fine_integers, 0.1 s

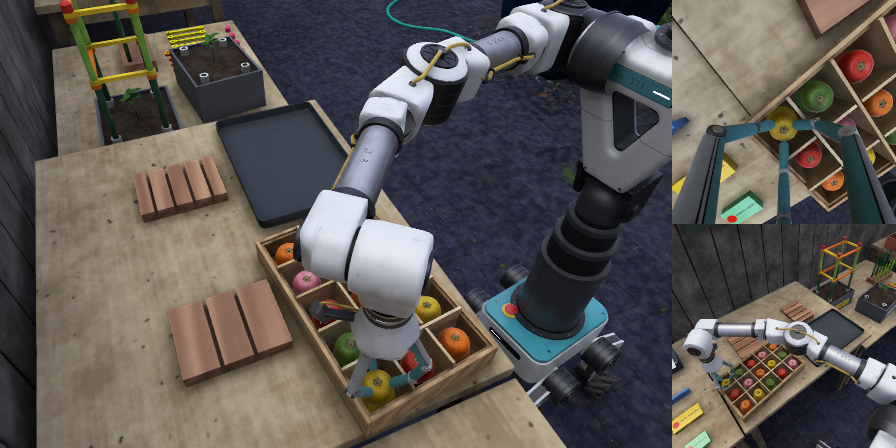R 686 93 61, -6 -6 -100, -95 -30 7, 31, tips 0 -23 200, 19 11 199, -19 11 200. Base. Camera 927 349 736, -38 -59 -71, -84 54 1
68566,9257,6085,24673,-18157,-198,3130,0,-2253,20001,1891,1071,19914,-1903,1081,19951,0,0,0

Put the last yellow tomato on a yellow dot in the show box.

68541,9299,6565,24669,-18161,-207,3137,0,-2246,20005,1923,1089,19923,-1841,1048,19895,1,-3,-1
